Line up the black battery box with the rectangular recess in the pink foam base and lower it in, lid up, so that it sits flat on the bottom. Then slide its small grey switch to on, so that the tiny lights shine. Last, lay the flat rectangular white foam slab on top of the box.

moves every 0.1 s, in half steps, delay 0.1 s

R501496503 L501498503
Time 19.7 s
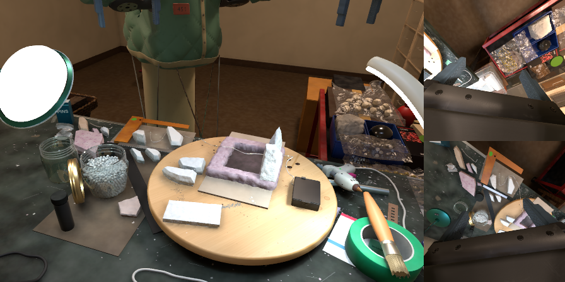C531 R453534428500600500588500547110e332497461 L596536467500600500588500547110e647496582

R512502495498504499500
R531512483496508500500
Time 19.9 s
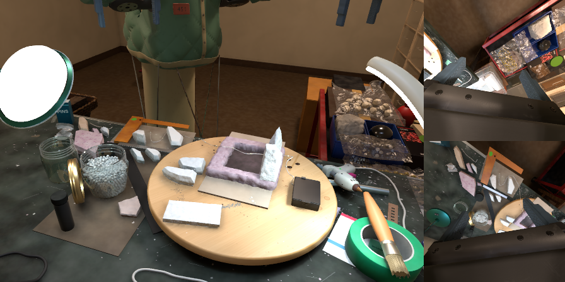C531 R453534428500600500588500547110e332497461 L596536467500600500588500548110e647496582

R550524469493514500500
R568532459491518499496
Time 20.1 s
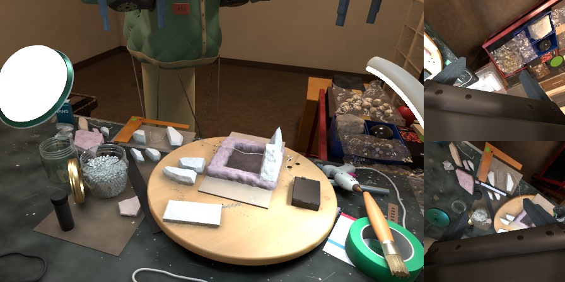C531 R457537425500600498590501544110e335497459 L596536468500600500588500548110e647496582

R578536450489522498500e578484453 L502498504
R578536450489522498494e582484455
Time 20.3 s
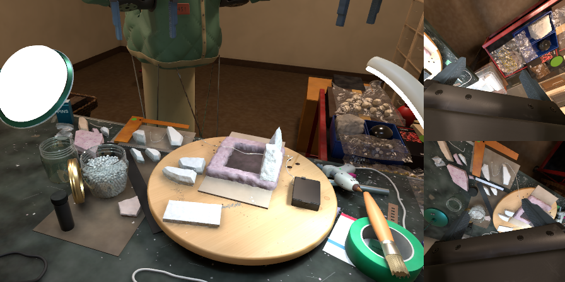C531 R465541420500600495593502537106e341496455 L596536467500600500588500547110e647496582

R579536451489522498500e586488455
R580538450489524498493e592496454 L498496503
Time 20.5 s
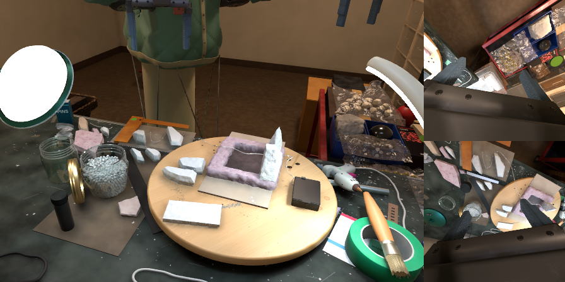C531 R474545414500600492596503528100e349494451 L596536467500600500588500547110e647496582

R580536450489524498500e592498457
R579538449488522497493e595498460
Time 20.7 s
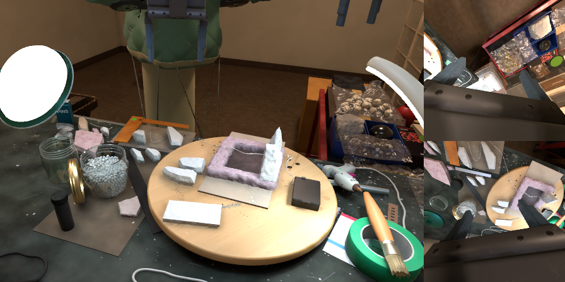C531 R483550408499599488598503519093e358493446 L596536467500600500588500547110e647496582

R579536449488522497500
R578534450489522498493
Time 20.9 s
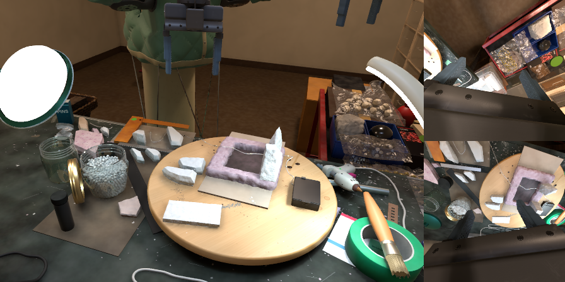C531 R491554403498599484599503511086e367492442 L596536467500600500588500548110e647496582

R581536448489522498500
R581534448488524497493
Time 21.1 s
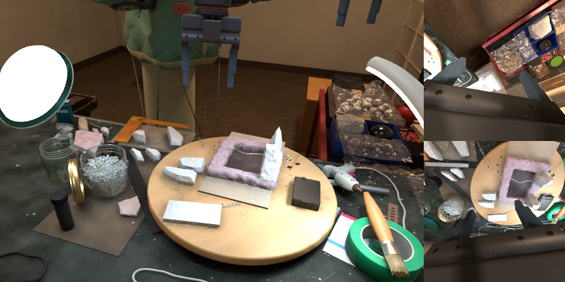C531 R500558397497598481600503503079e376493439 L596536468500600500588500548110e647496582

R582532446487524499500e610512474
R581526445488522500494e614510479
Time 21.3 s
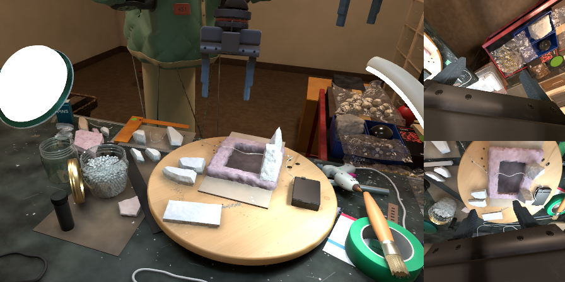C531 R509562391496597477600503493072e386494436 L596536467500600500588500547110e647496582

R582522446489522498500e617514482
R582518446489522498500e616520487
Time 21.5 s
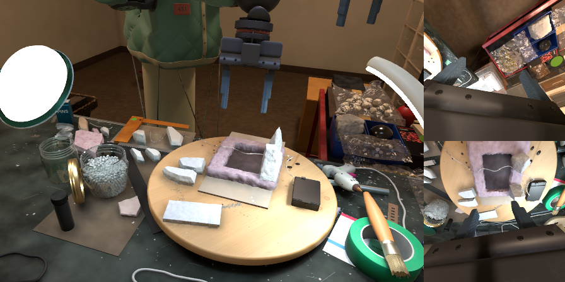C531 R518566385493596474599503485066e397494434 L596536467500600500588500548110e647496583

R581518445489518498500e619522491 L498496503
R582516443492514498500
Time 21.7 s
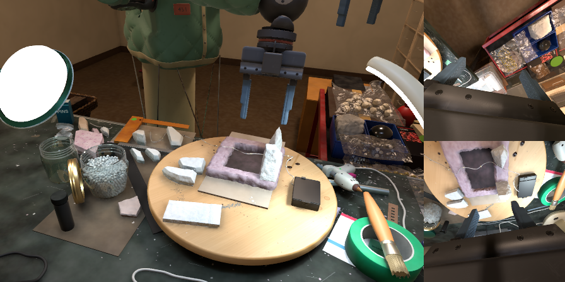C531 R527568379492596472597502477066e409495433 L596536468500600500588500548110e647496583

R580518442494510499500
R578522441
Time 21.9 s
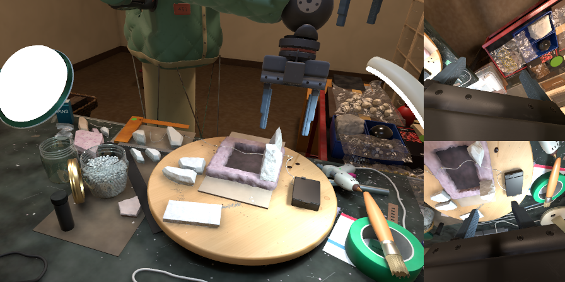C531 R536570373491595470596501472066e420496433 L596536468500600500588500548110e647496583

R560532452
R537546464
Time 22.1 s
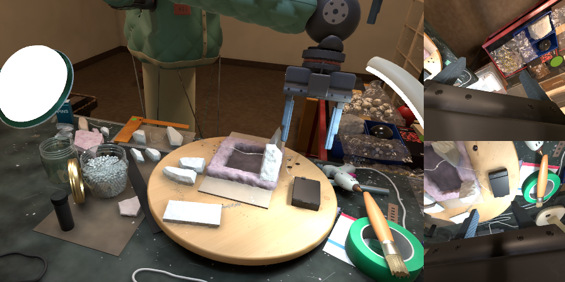C531 R545574367490595469596501471066e431500433 L596536468500600500588500548110e647496583

R515552474
R503548483
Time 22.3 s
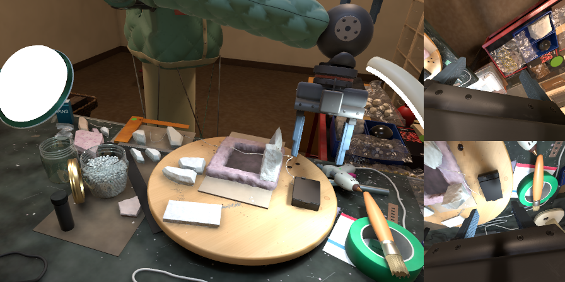C531 R548580363490595469596501471066e438504433 L596536468500600500588500548110e647496583

R496534491
hold
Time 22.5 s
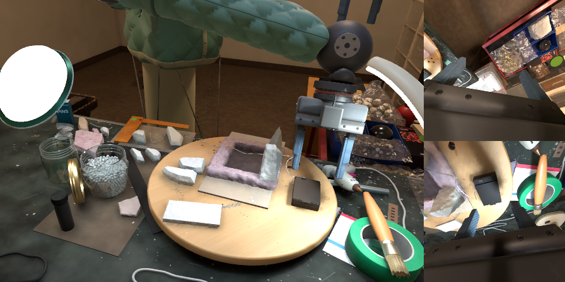C531 R548585361490595469596501471066e440508433 L596536468500600500588500548110e647496583

R497498501
hold
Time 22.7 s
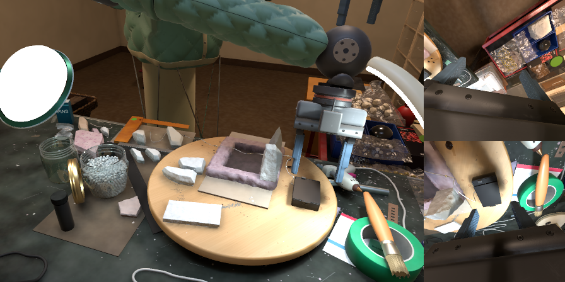C531 R548586361490595469596500471066e440509433 L596536468500600500588500548110e647496583

R497498501
hold
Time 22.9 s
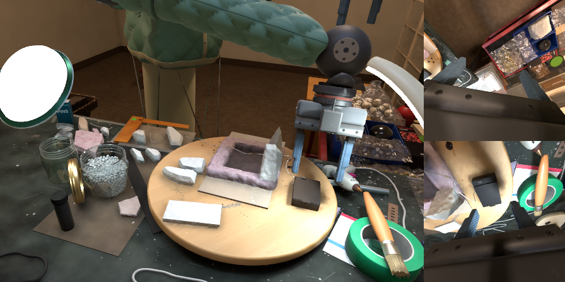C531 R549586361490595469596500471066e440509433 L596536468500600500588500548110e647496583

hold
R495496501
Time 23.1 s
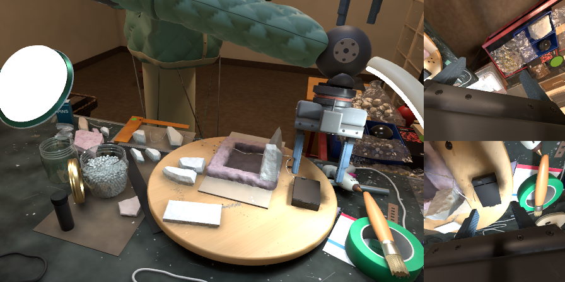C531 R549586361490595469596500471066e440509433 L596536468500600500588500547110e647496583

R494494503
R495494501
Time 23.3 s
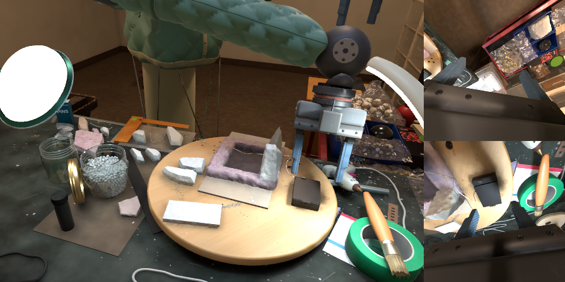C531 R548586361490595469596500471066e440509433 L596536468500600500588500547110e647496583

hold
R497498501
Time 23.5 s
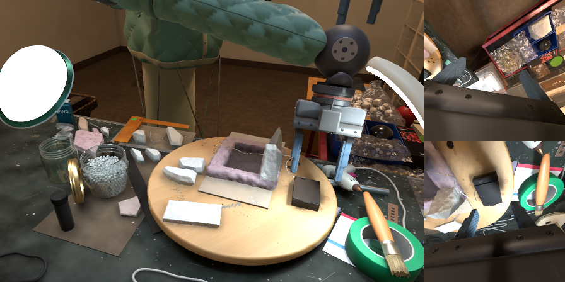C531 R548585361490595469596500471066e440508433 L596536468500600500588500548110e647496583

R497500501
R492514498
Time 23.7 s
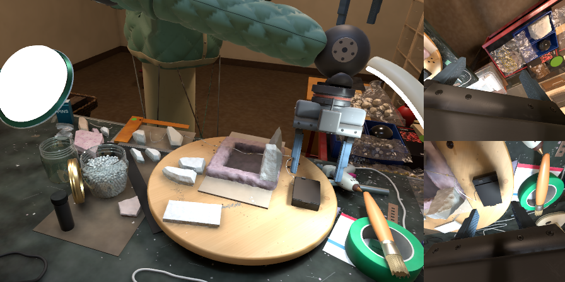C531 R548586361490595469596500471066e440509433 L596536468500600500588500548110e647496583

R487530495
R485538494
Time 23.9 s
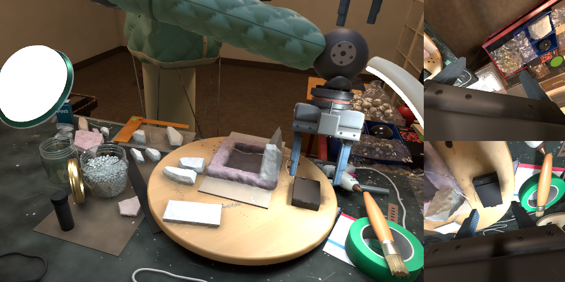C531 R547588361490595469596500471066e440509433 L596536468500600500588500548110e647496583

R490534494
R495528497
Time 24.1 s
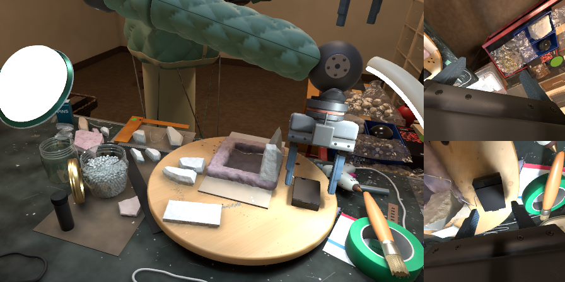C531 R546593360490595469596501471066e439512432 L596536468500600500588500548110e647496583

R497524501
R496512502
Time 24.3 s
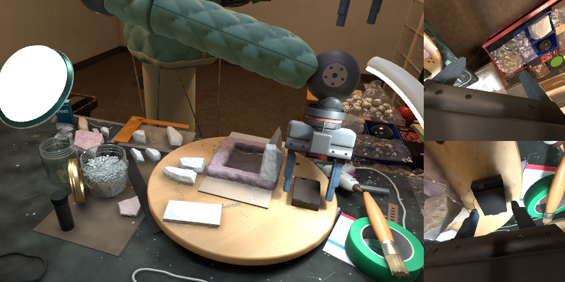C531 R546596359490595469596500471066e439514432 L596536468500600500588500548110e647496583

R496502502
R497496501
